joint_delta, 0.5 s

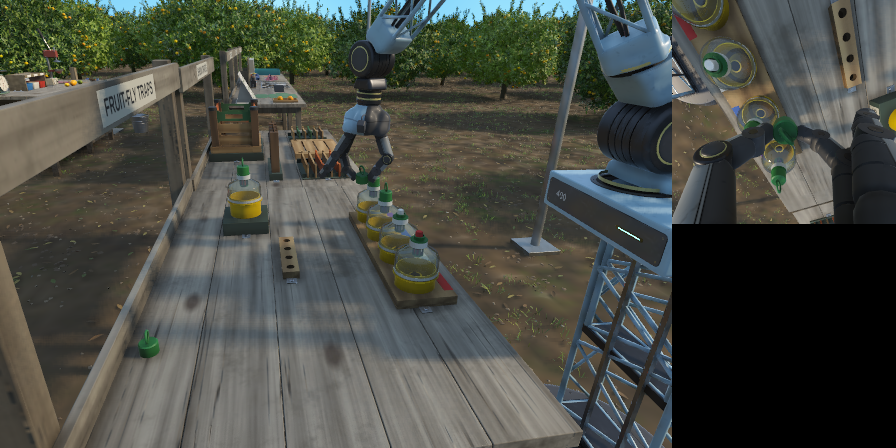R joints -3 29 -40 114 27 43 -32, 577 -284 208, 3 -2 -100, 93 -36 3, 25, tips 0 -24 175, 30 101 174, 0 25 177, -30 101 174. Torso joints 543. Base. Camera 758 779 518, -10 -92 -39, -100 10 1

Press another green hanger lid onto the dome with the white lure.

R350433436647505421711485t500530486i500506496m500453473r500499501 B500500500
